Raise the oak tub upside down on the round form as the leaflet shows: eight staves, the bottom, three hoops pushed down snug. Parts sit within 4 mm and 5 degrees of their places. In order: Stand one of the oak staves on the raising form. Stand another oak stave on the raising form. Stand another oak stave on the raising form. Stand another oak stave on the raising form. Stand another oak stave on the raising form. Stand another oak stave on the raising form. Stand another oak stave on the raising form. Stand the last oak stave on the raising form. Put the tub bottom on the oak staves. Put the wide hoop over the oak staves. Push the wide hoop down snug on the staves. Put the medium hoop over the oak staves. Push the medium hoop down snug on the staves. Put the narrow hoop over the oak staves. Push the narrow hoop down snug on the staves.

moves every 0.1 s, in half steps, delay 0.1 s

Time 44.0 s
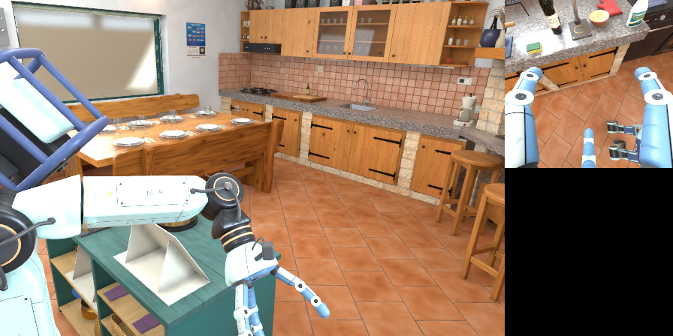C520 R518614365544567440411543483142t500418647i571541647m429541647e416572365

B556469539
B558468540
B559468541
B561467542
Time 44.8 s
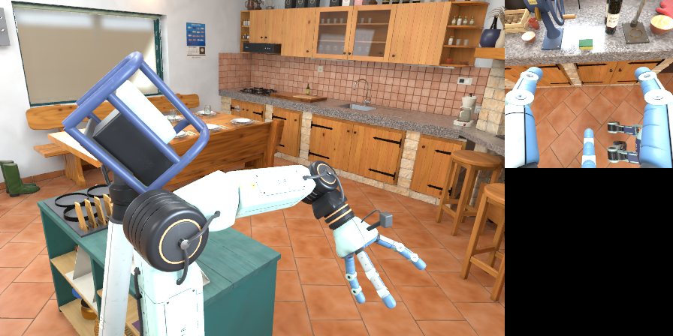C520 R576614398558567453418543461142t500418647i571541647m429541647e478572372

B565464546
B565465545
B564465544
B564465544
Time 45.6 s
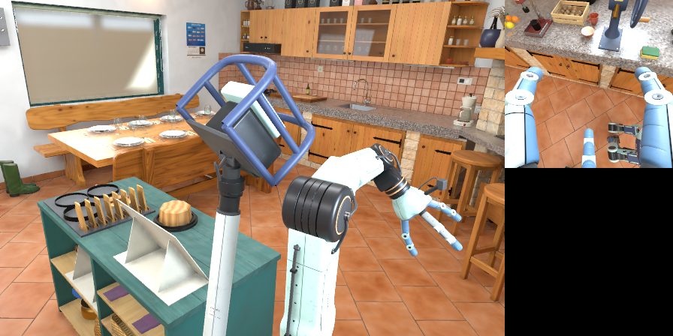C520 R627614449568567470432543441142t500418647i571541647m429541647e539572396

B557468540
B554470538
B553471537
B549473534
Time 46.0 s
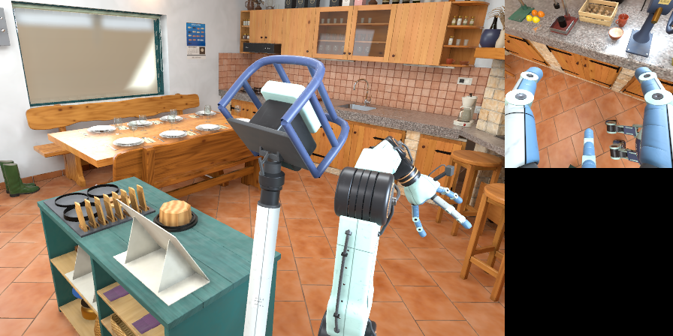C520 R644614474571567479440543433142t500418647i571541647m429541647e562572412

B547474533
B543475530
B540477528
B536479526
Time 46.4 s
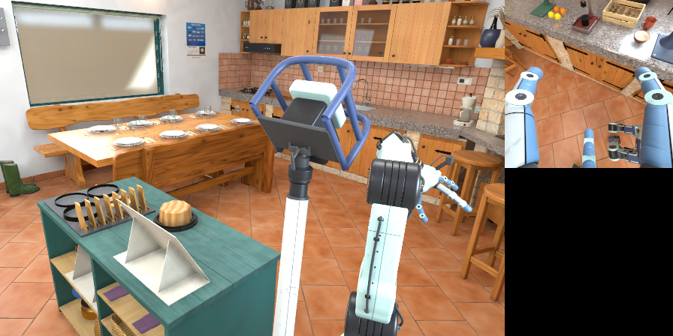C520 R655614497573567486447543427142t500418647i571541647m429541647e580572426

B533481524
B529483520
B525486517
B521488515
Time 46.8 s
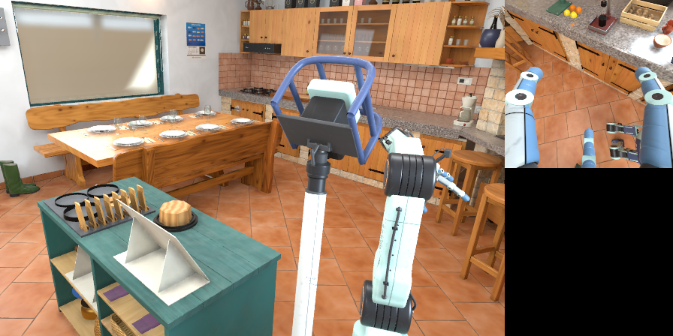C520 R662614514574567491452543424142t500418647i571541647m429541647e591572437

B517490513
B513492510
B509494506
B505497503
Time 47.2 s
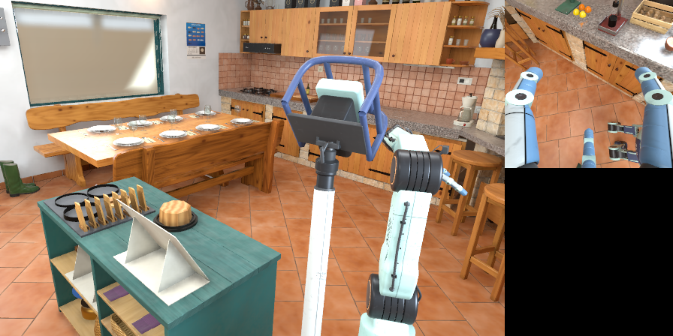C520 R665614522574567494454543422142t500418647i571541647m429541647e597572442

B502499502
B502499502
B504497503
B507495505
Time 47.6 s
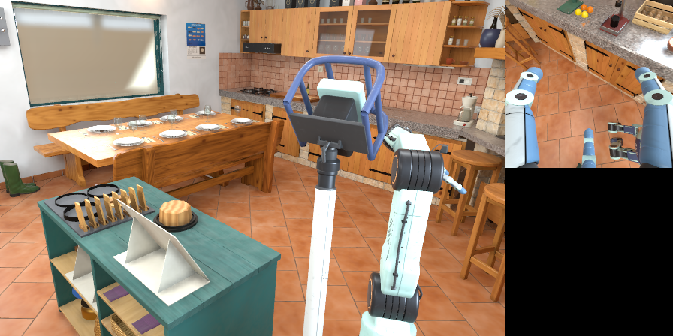C520 R665614523574567494455543422142t500418647i571541647m429541647e598572443

B510493507
B512491510
B514490512
B517489513
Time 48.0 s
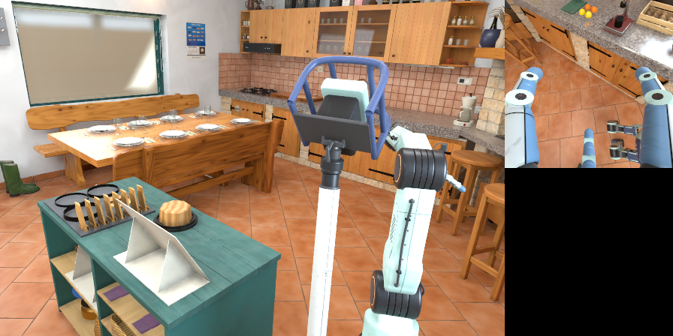C520 R667614528574567496457543421142t500418647i571541647m429541647e601572446

B520487515
B522485517
B524484519
B525483520
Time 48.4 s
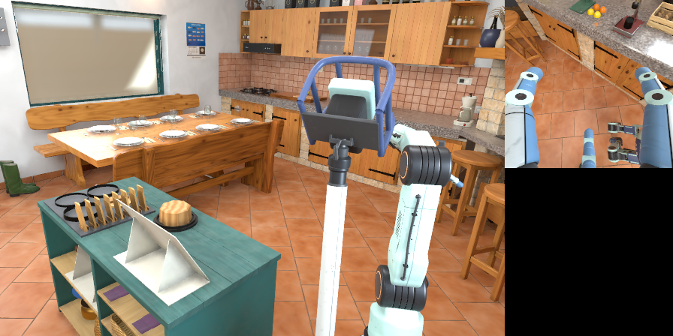C520 R671614541574567500461543419142t500418647i571541647m429541647e610572456

B528481522
B530480524
B532478526
B535476528
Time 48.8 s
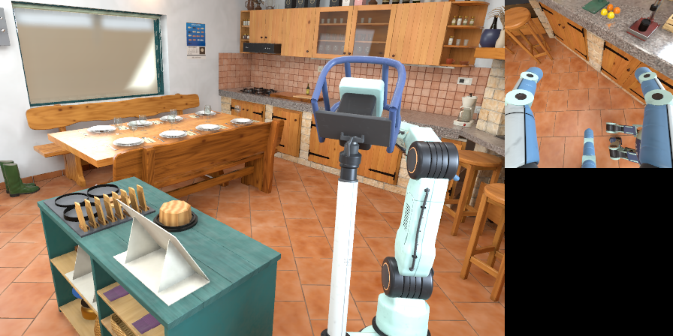C520 R675614554574567504466543417142t500418647i571541647m429541647e618572465

B537476529
B539474531
B540473531
B542472533
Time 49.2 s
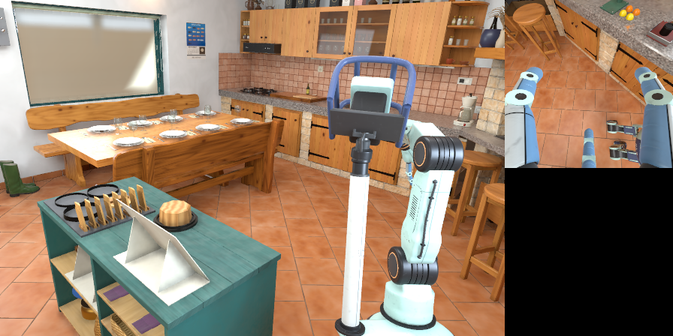C520 R679614578574567512475543413142t500418647i571541647m429541647e633572486

B545471535
B546470536
B548469537
B549468539
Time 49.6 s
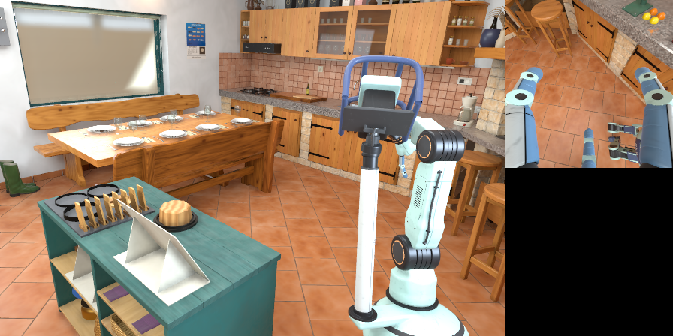C520 R680614604572567520484543411142t500418647i571541647m429541647e645572508

B549468539
B551467540
B552466541
B555464543
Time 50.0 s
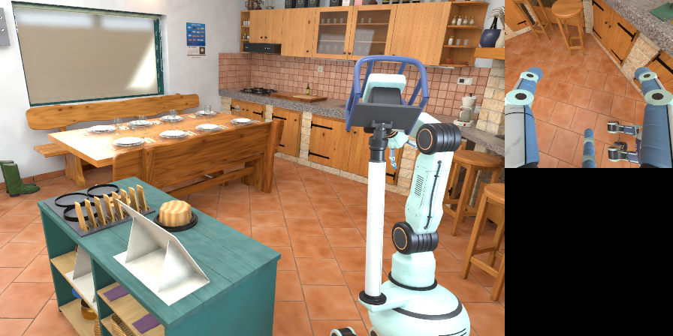C520 R679614632569567528495543410142t500418647i571541647m429541647e655572534

B556464544
B555464543
B556464544
B558463545
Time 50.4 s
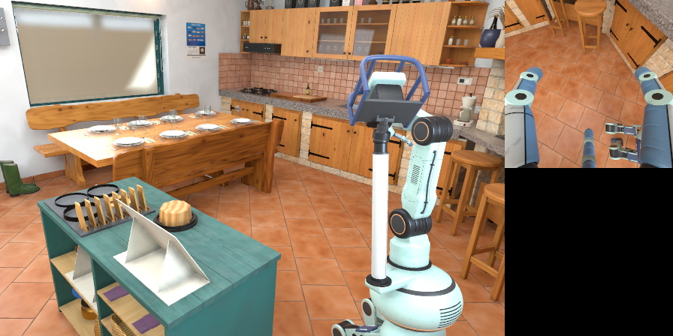C520 R673614664565567537507543410142t500418647i571541647m429541647e663572563

B557463544
B557463545
B558463545
B560462547
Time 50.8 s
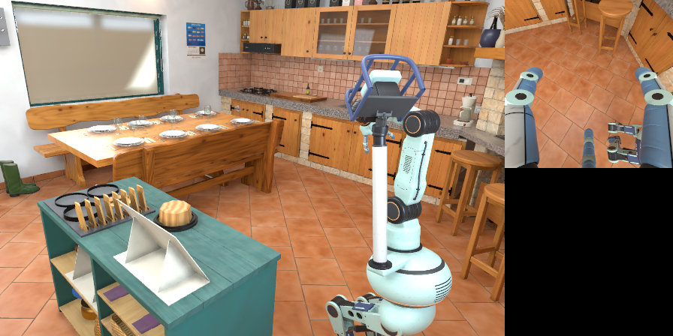C520 R663614695559567546520543412142t500418647i571541647m429541647e667572594

B560461547
B559461546
B558462545
B559462546
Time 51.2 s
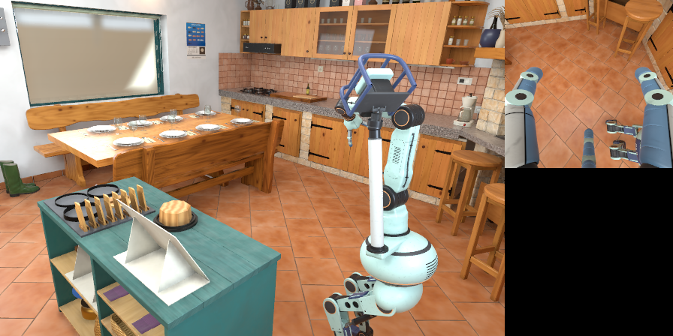C520 R648614726552567554532543416142t500418647i571541647m429541647e667572627

B558463546
B557463545
B558463545
B557464544
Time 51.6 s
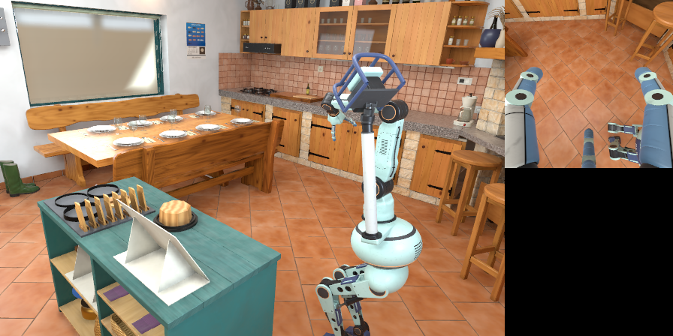C520 R629614754544567560543543421142t500418647i571541647m429541647e662572657

B556464544
B554465543
B554465542
B553465542
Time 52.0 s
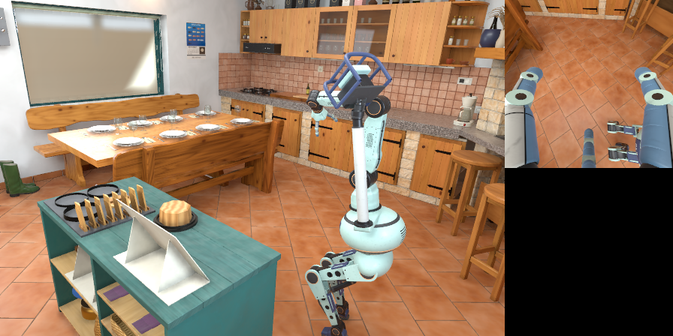C520 R608614777535567566554543428142t500418647i571541647m429541647e653572686

B552466540
B550467539
B549468538
B547470537
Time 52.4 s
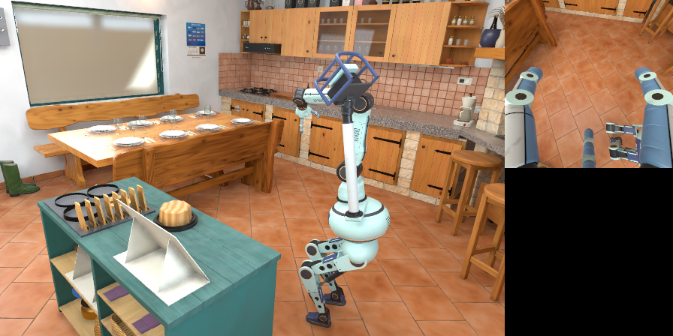C520 R585614797527567570562543435142t500418647i571541647m429541647e641572711

B546470536
B544471535
B543471534
B540473532
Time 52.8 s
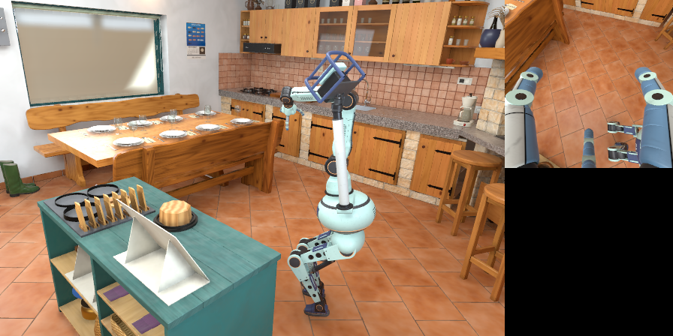C520 R563614811519567572569543442142t500418647i571541647m429541647e629572732

B539474531
B537475529
B535477528
B534478527
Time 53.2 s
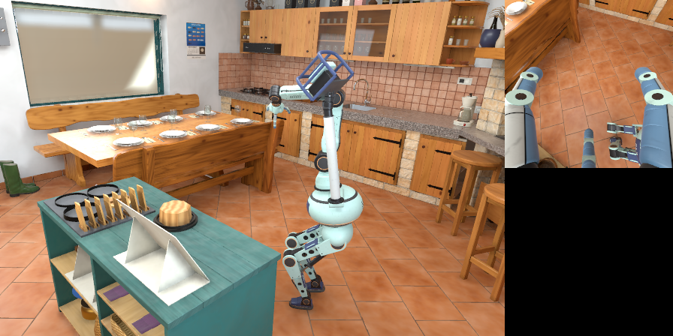C520 R546614820513567573574543448142t500418647i571541647m429541647e620572745

B531479525
B528481522
B527482521
B524483519
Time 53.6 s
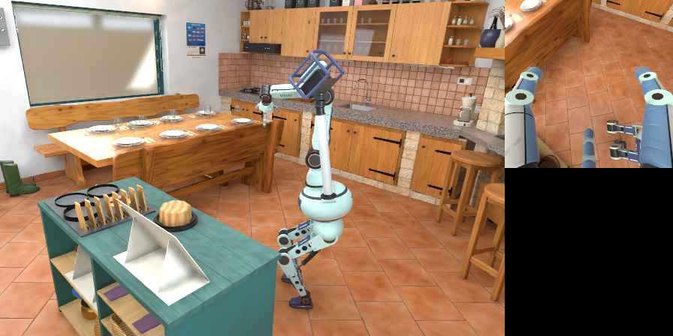C520 R527614828507567574578543454142t500418647i571541647m429541647e606572761

B522485517
B519487515
B517488514
B515490512
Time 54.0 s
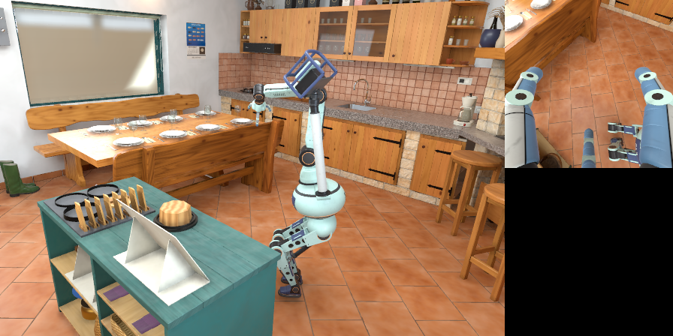C520 R517614832503567574580543458142t500418647i571541647m429541647e600572767

B512492510
B509493508
B507495505
B505497503
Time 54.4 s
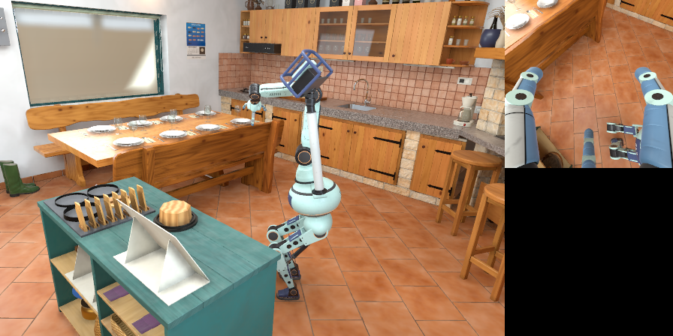C520 R509614834501567574581543461142t500418647i571541647m429541647e594572772

hold
B502498503
B505496507
B510492512
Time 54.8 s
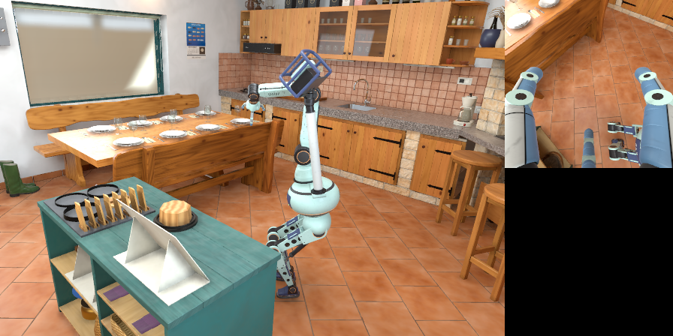C520 R508614834500567575581543461142t500418647i571541647m429541647e593572774

B514488518
B519484523
B524481529
B527478533
